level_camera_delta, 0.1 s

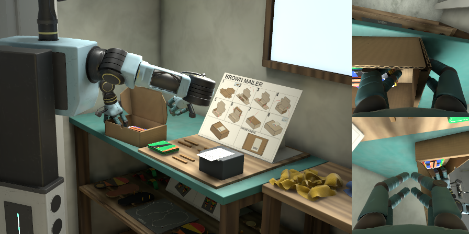R 5 565 2020, -39 64 66, -86 0 -51, 2, tips 19 -9 130, 19 9 130, -19 8 130, -19 -9 130. L -250 691 2132, 18 97 16, -72 2 70, 36, tips 19 27 131, 19 -25 129, -19 -26 131, -19 27 131. Base. Camera 1561, 0 28 96, 100 -2 0

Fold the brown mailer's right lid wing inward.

R489501498500500500515t500492501i500508501m500511501r500491501 L498511501501500501504t500500500i500497503m500500500r500500500 B500500500
